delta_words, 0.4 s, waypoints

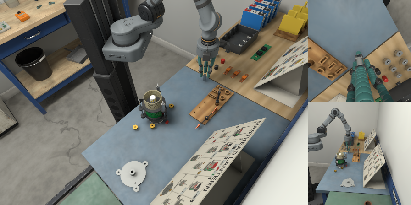R 176 773 776, 0 100 0, -72 0 69, 27. Base. Camera 1667, -9 78 61, 99 12 0

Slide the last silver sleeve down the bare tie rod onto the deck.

R left 1 down 16 near 1 tipaway 0 B500500500
